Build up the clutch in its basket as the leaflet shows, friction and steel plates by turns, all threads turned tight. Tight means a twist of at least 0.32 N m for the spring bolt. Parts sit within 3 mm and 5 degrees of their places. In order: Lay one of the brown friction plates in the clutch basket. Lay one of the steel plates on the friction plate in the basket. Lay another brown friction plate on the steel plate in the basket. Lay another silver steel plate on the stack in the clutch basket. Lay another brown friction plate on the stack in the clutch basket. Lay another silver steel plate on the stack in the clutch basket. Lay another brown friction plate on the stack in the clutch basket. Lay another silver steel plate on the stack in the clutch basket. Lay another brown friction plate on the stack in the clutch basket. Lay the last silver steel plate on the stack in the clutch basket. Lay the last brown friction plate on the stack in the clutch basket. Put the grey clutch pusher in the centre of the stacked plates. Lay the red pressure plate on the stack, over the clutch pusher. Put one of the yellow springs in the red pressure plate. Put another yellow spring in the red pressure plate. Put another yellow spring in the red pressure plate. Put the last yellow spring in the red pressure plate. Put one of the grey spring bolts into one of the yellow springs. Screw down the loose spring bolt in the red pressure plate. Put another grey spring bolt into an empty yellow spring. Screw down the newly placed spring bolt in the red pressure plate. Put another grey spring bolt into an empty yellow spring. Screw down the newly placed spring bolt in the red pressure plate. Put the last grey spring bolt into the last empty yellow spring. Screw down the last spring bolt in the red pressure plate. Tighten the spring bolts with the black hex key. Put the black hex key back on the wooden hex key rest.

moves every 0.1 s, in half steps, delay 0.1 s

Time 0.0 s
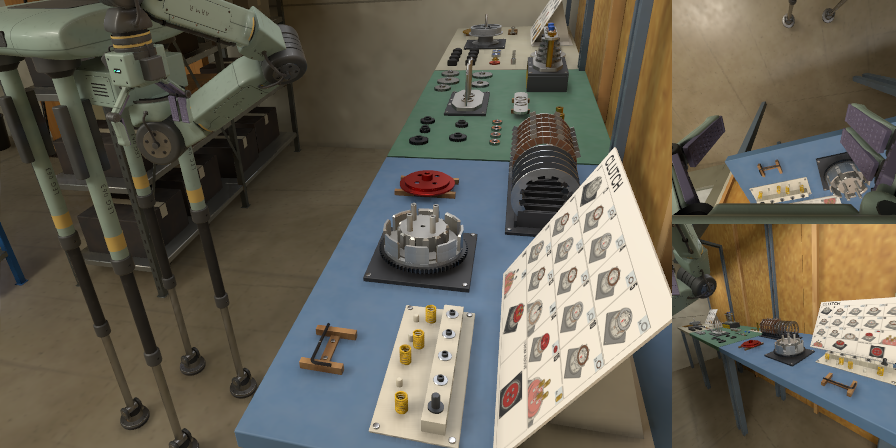C529 R413570484500600500555500583120e467552542

hold
B502498502
B509492508
B518485516
B528477523
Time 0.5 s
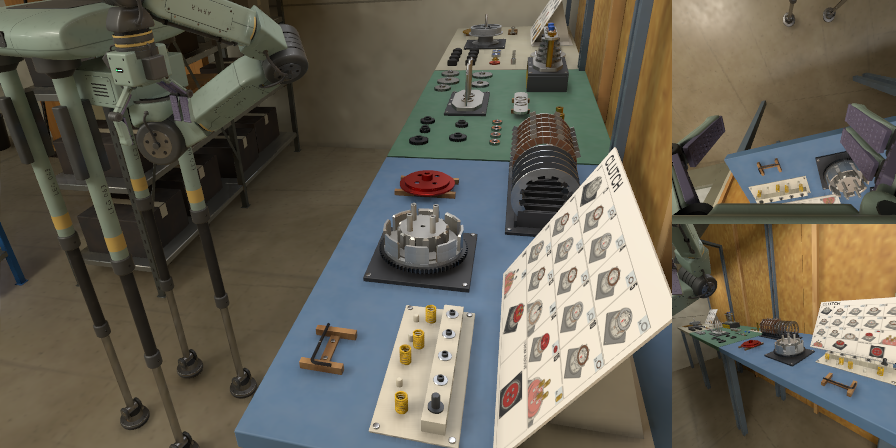C529 R417569481500600500553500585120e470552540

B535471529
B541467534
B545463539
B547462539
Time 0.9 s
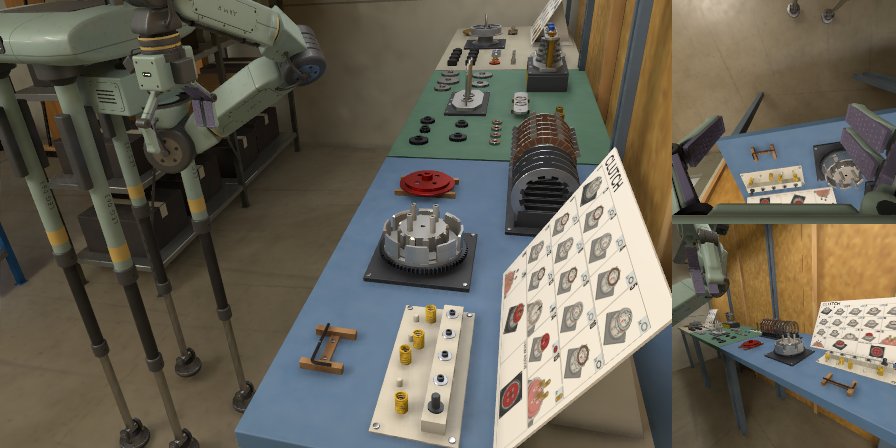C529 R434570468500600500545500589120e481552532

B547462540
B545464538
B541467535
B535472530
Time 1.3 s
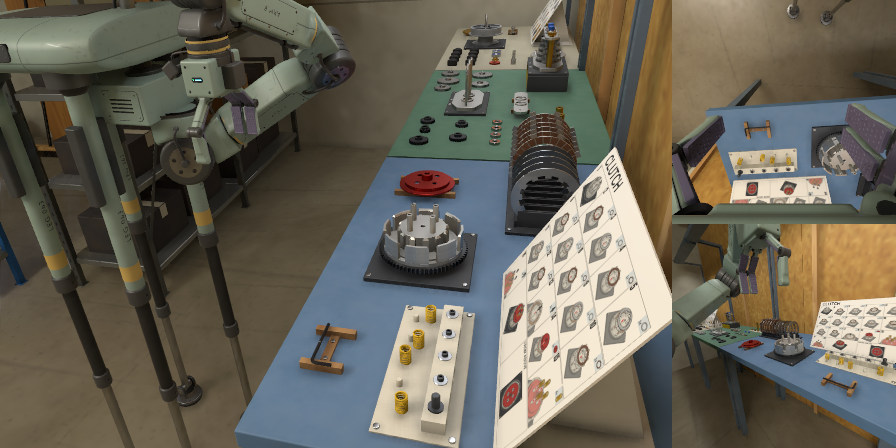C529 R458570455500600500533500594120e494552525

B528477525
B519484517
B511491509
hold
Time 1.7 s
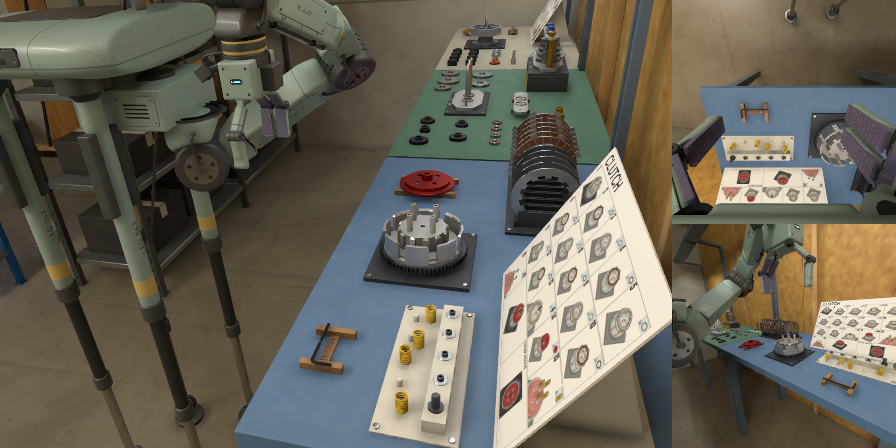C529 R466570451500600500529500596120e501552522

hold
hold
hold
hold
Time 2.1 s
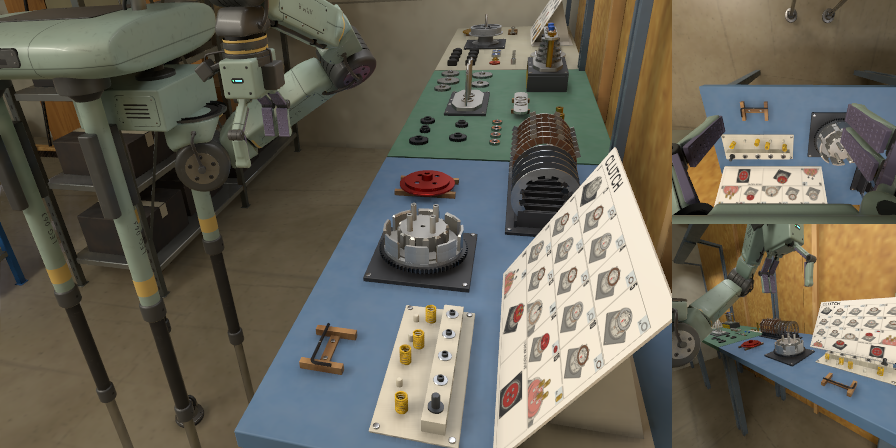C529 R466569451500600500529500596120e501552522

hold
hold
R509504504500494500500
R521510509500484500500
R542518517500472500500
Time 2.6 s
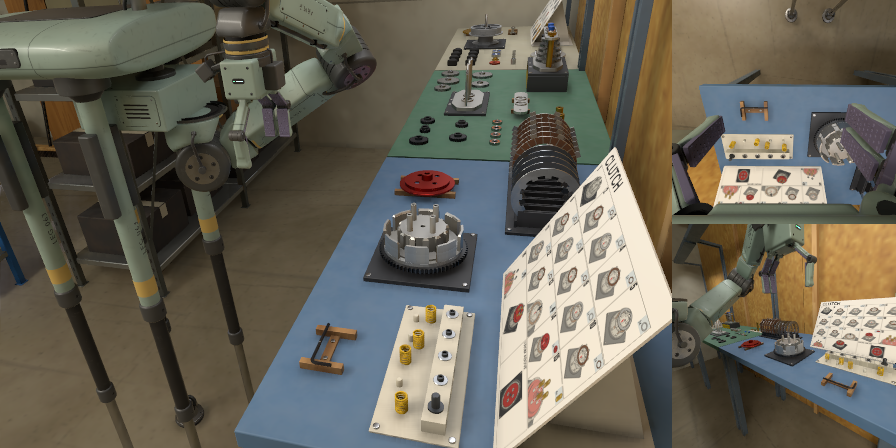C529 R467570452500600500526500597120e501552524

R560526523500460500500
R574534531500450500500
R583538535500444500500
R587538535500440500500
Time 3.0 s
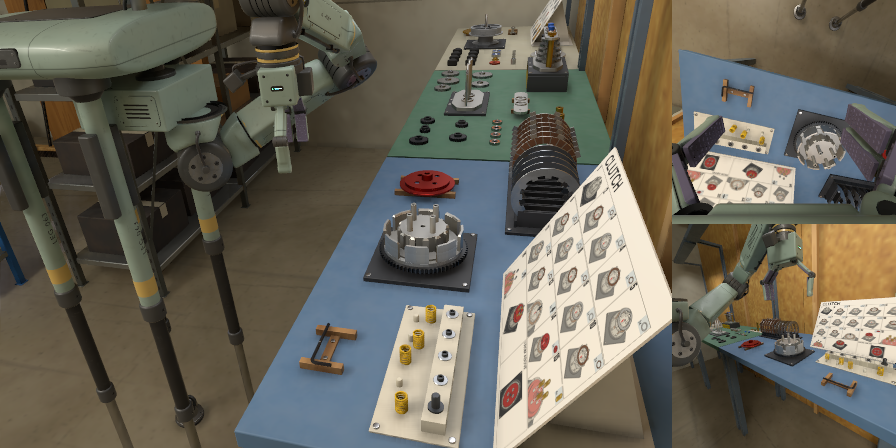C529 R481576457500600500495500600120e502557537

R589538534500440500500
R591540537501438497500
R591540537501438497500
R588538536500440500500
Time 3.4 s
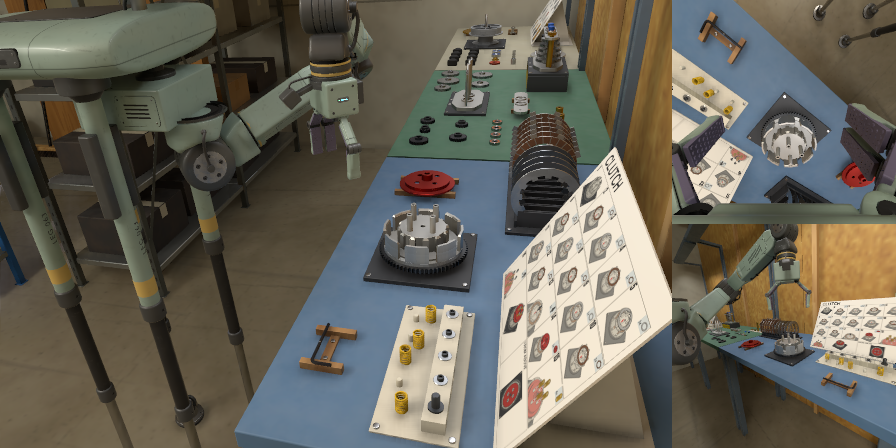C529 R500585465500600500452500588120e499560549

R587538535500440500500
R590540535499438498500
R587538535501440497500
R579534533501446497500
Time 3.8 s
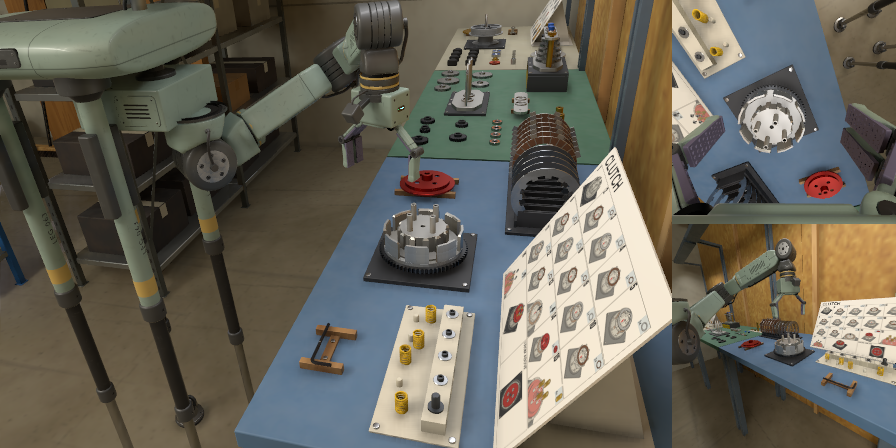C529 R518593473499600500418500558120e497563556

R568530525501456497500
R548522518499468498500
R530514512499480498500
R515504505499490498500
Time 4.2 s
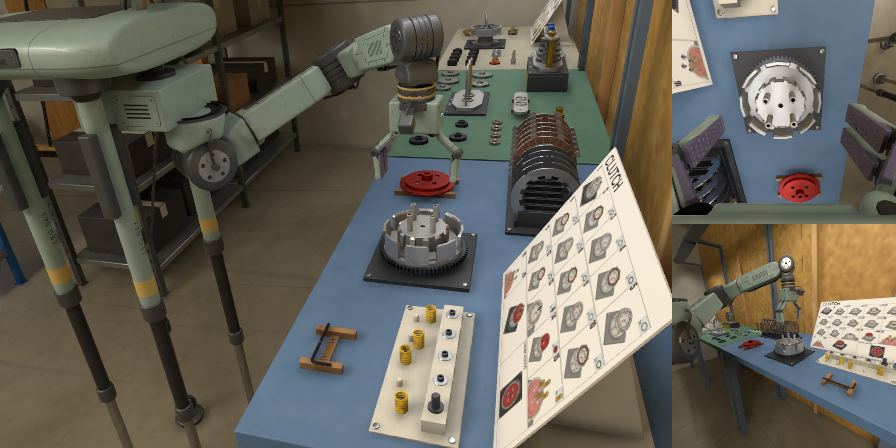C529 R531599478499600500405500531120e497564558

hold
hold
hold
hold
R504500507499494498500
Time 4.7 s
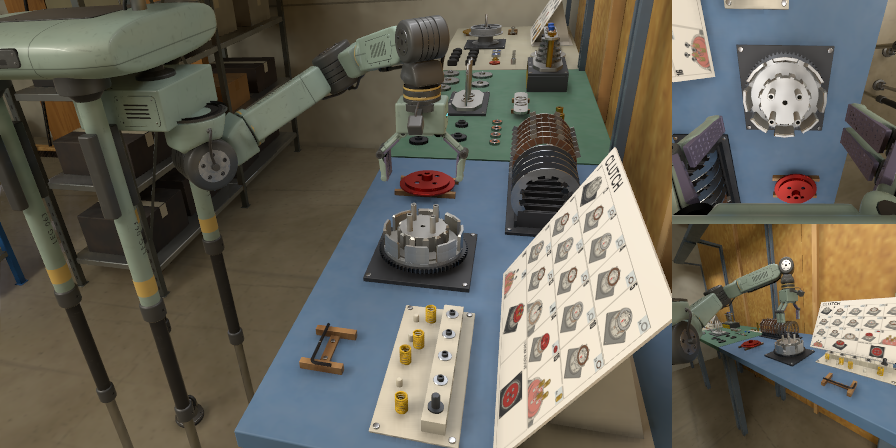C529 R532599478500600500404500528120e497564558

R515500517497488495493e487492517
R526500533494476490500e476492535
R536500546491464484480e470498548
R549498560488452479500
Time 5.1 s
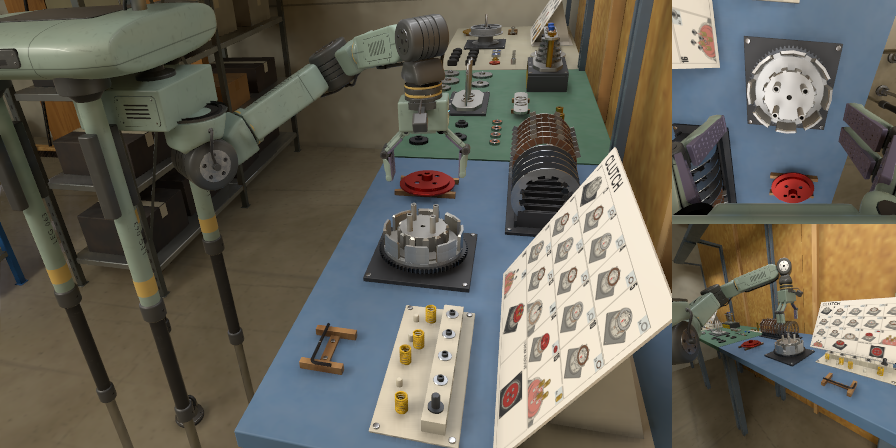C529 R536599483506600497401506516112e493563564

R555498567484448477477
R557498571481446476500
R557498571480446477477
R556498569476448479500
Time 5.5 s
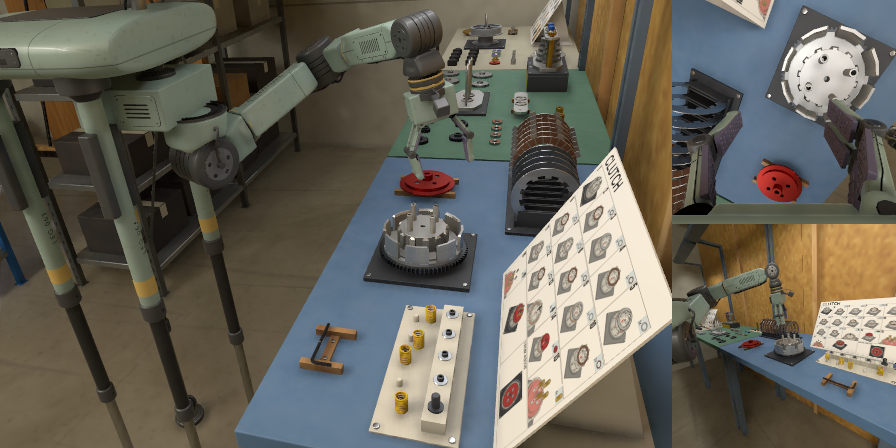C529 R547599498524597491405522476084e483565577

R556498569475450480477
R557498571471450482500
R556496569468450481476
R556498572466450481500
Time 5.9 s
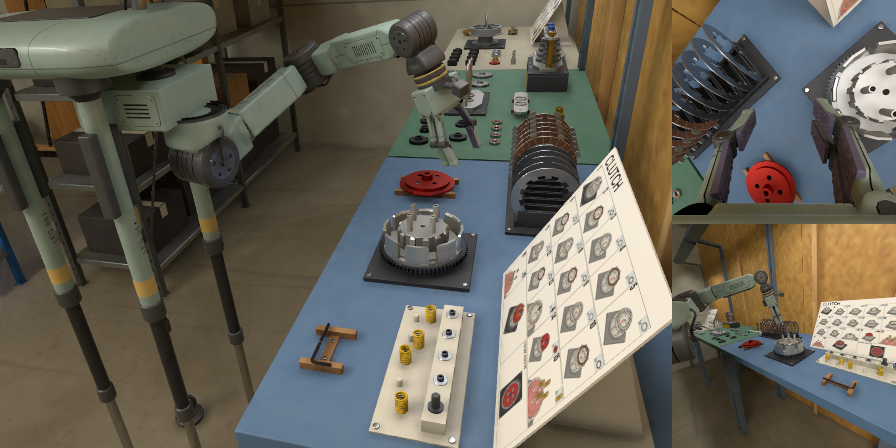C529 R561598514544588485429524434052e475571587

R555498570467454482477
R558502568465456483500
R563506568463458484478
R567514567467464487500
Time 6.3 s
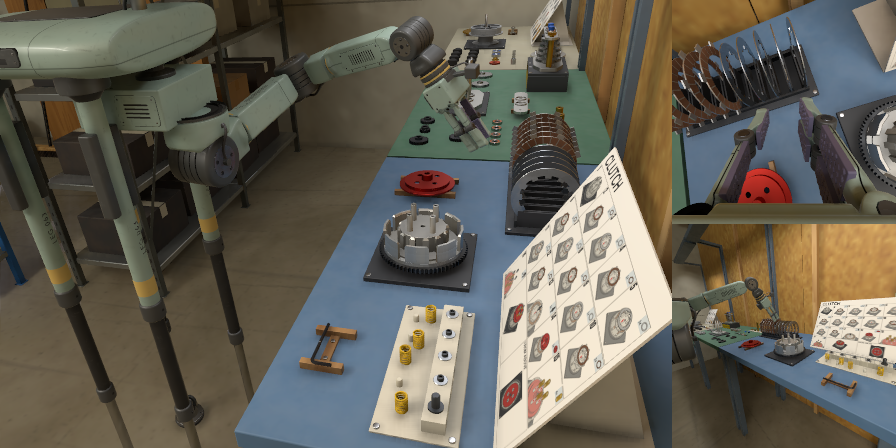C529 R572598527559579481453513413027e468580594

R570520568475474489488
R571524563484484493500
R564524555493492495500
R548520539
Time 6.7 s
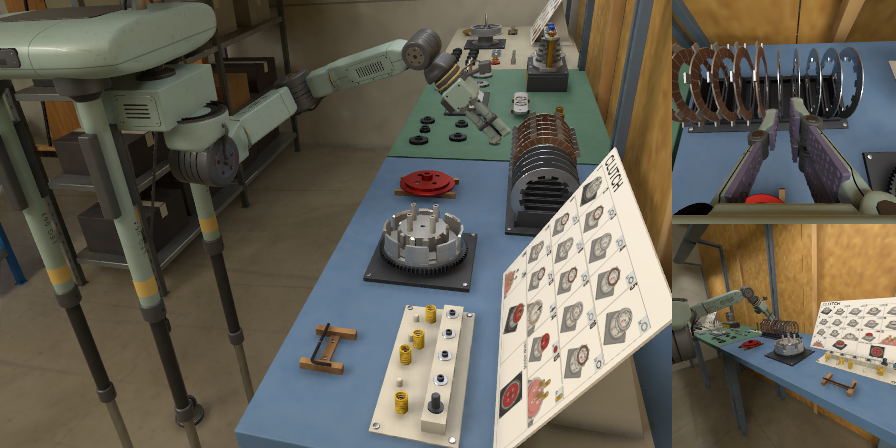C529 R586602541567572479470500405012e470588594

R530512524
R513506511
R504502502
hold
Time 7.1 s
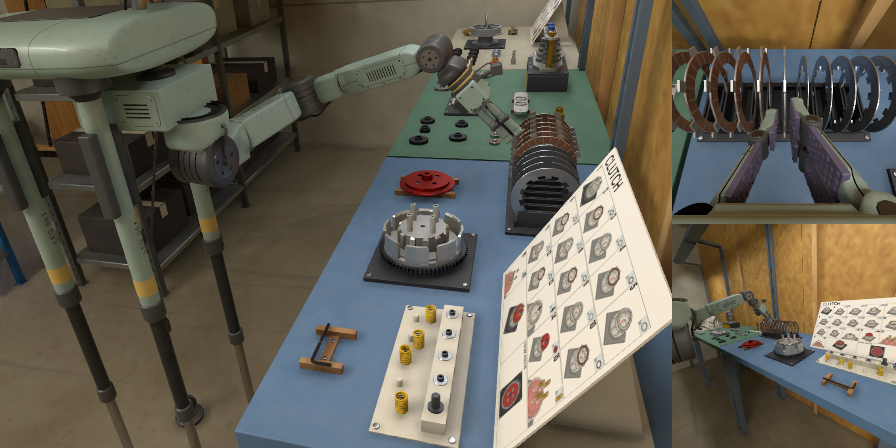C529 R592605546567571479470500405012e471589593

hold
R505506497
R513514495500498500500
R522524490
R526530489
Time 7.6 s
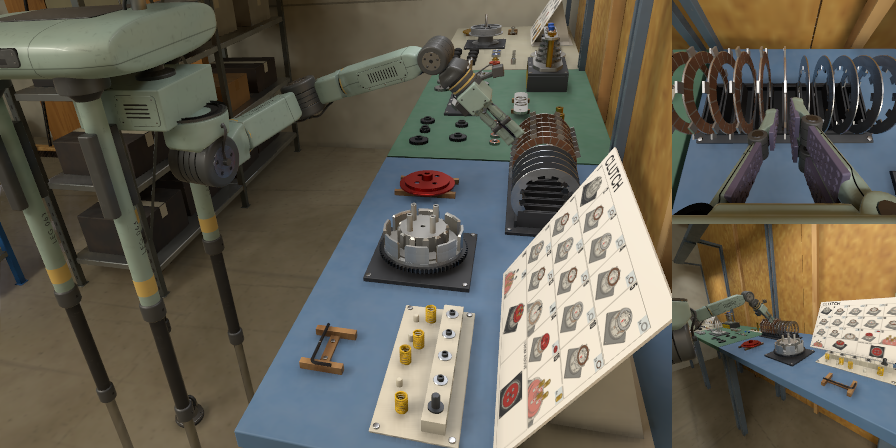C529 R594607546568571480471500404012e473590592

R524526490
R517518493
R507510496
hold
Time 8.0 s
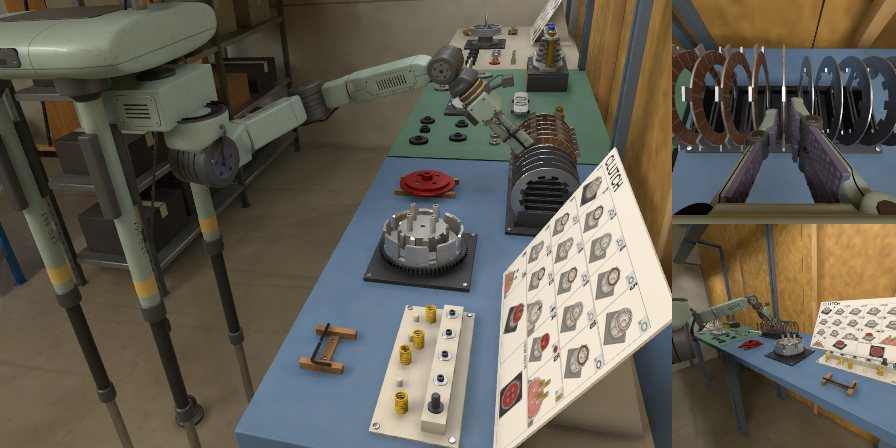C529 R598612544568571480471500404012e476592590

hold
R500500500500500500487
hold
hold
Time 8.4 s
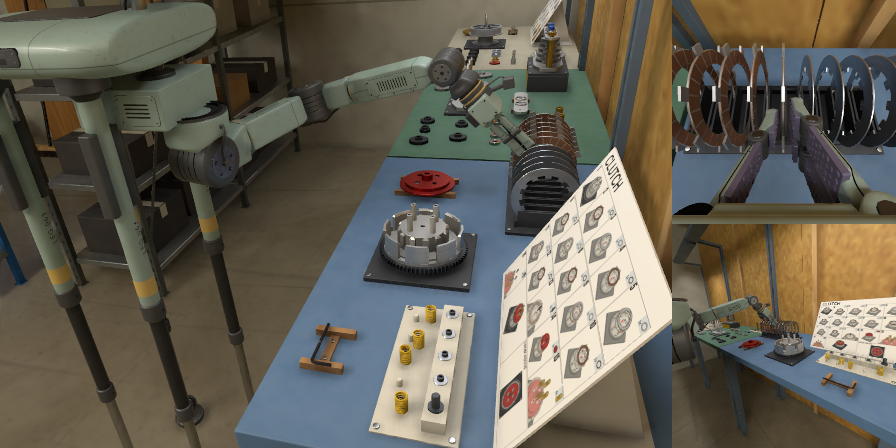C529 R598612544568571480471500404009e476592590

hold
hold
hold
hold
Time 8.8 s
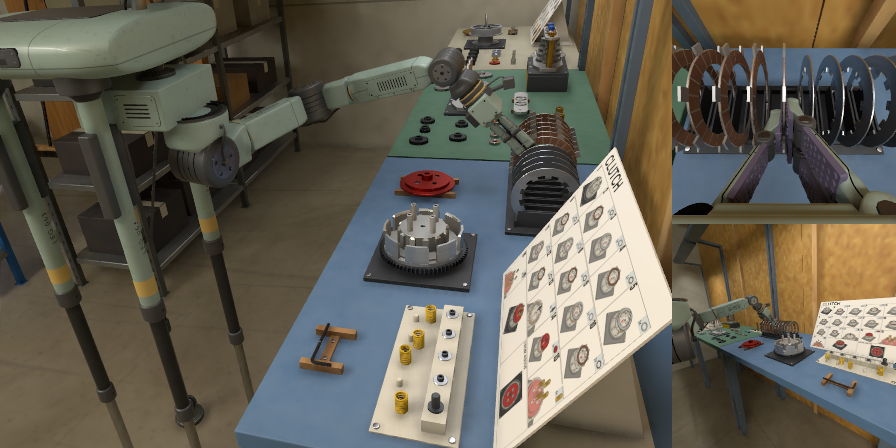C529 R598612544568571480471500404002e476592590

hold
R500490500
R498480501
R494464501
R484454505
R463446512
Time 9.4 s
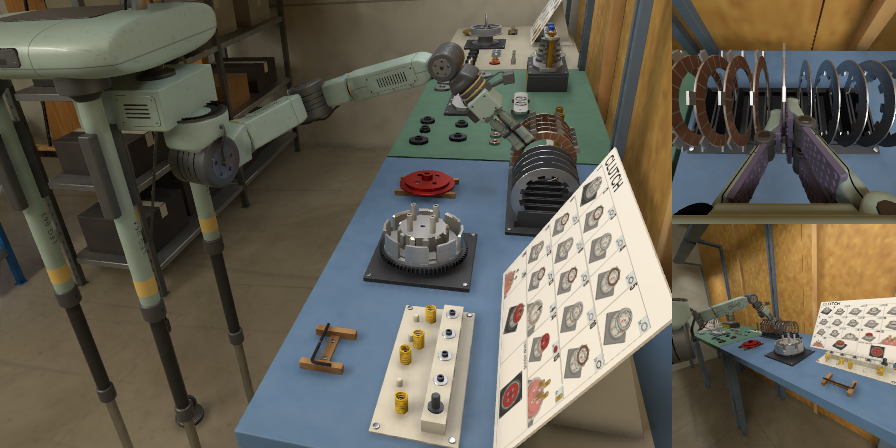C529 R597607544568571480471500404002e476589590

R438444520
R413448530496500500500e437494539
R396452535492500502500
R392462528483500507500
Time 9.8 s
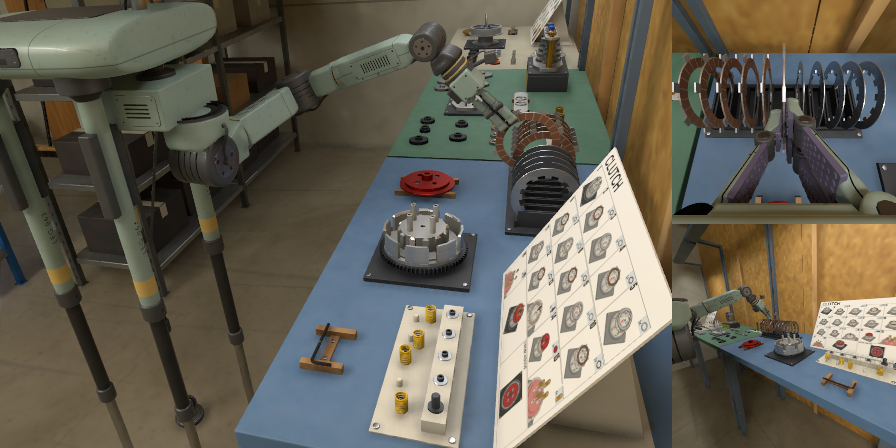C529 R583596549568570479471499404002e463587598

R393470511475498512500
R402480483461498516500
R413488454451498519500
R422498425445498521500
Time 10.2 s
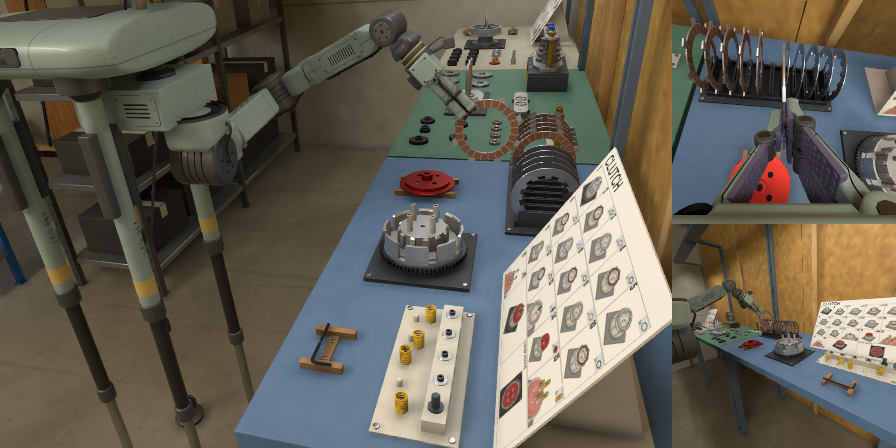C529 R561590548563569465474476406002e450592603

R426506409441498523500
R426514397438498525500
R425520395437500523500
R428530396439500522500
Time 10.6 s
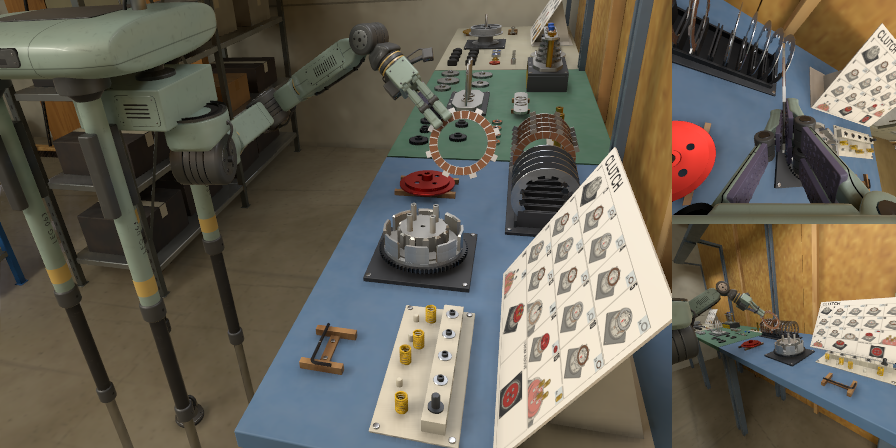C529 R546591529554558439483437425002e445606604

R429538398441498523500
R432548403441498523500
R438552413443498522500
R450554430447498520500
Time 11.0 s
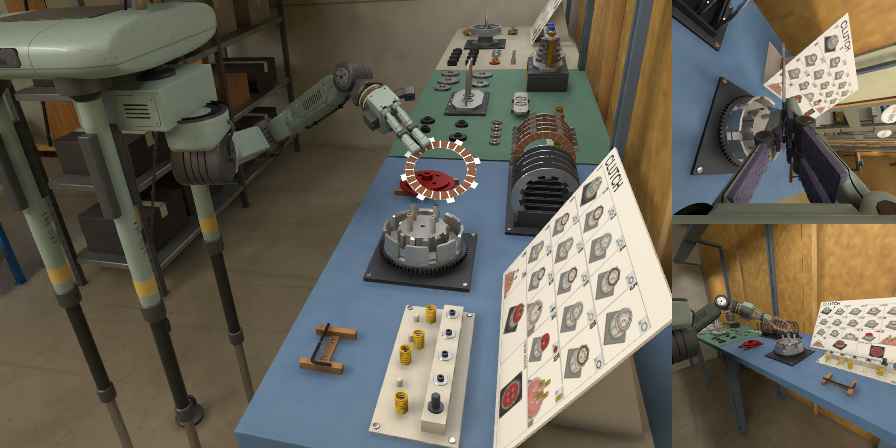C529 R531600509549535420496410457002e437629600

R464550449456500516500
R477540469468500512500
R488526484479500508500
R494512494
